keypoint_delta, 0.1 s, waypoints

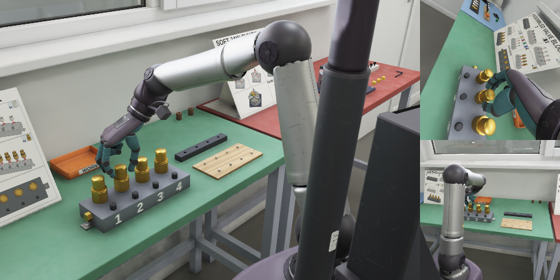R -204 545 929, 1 100 1, -91 1 -41, 32, tips 15 23 124, 24 70 125, 6 71 126, -10 40 66, -21 39 60. Base. Camera 644, 1 44 90, 100 -2 0

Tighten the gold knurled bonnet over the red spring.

R501499501469501531526500467t500500500i500500500m499500500r500500500l500500500 B500500499
